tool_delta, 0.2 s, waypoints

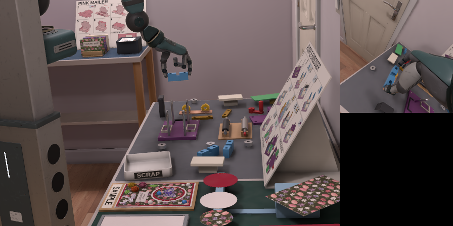R -8 452 1905, 2 98 19, 100 -2 0, 43, tips 15 7 124, 15 86 125, 6 45 63. Base. Camera 591, -2 30 95, 100 8 0

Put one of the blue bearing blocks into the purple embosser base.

R451521491497500513485t502526497i502475498m500500500 B500500500
